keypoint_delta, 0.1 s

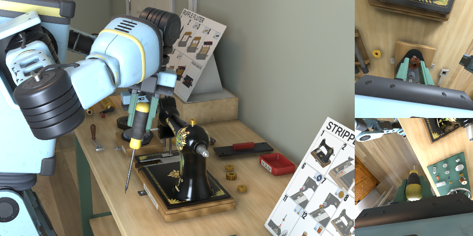R -82 409 1062, -21 97 -8, 97 22 6, 29. L -116 618 1549, 2 100 1, -96 2 -27, 26. Base. Camera 696, 0 35 94, 100 0 0

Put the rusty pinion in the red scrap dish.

R500500500528506502472493498 L517477502533500517486499493 B500500500
